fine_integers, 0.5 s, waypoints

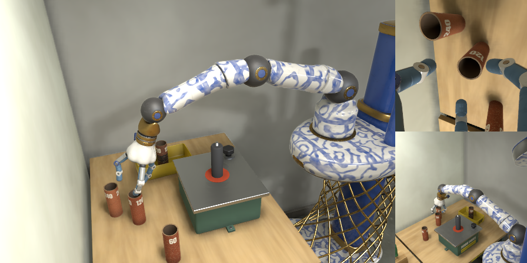R 790 -37 901, 36 -2 -93, -78 54 -31, 75, tips 0 -45 146, 39 23 146, -39 23 146. Base. Camera 878 802 1551, -30 -81 -50, -93 37 -4
79030,-3698,90149,-13503,24762,-2804,7459,0,-4543,14646,3935,2272,14606,-3886,2275,14622,0,0,0

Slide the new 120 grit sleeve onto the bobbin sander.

79198,-3518,89376,-13566,24615,-2853,6832,0,-4043,14646,3535,2072,14606,-3486,1975,14622,4,0,1
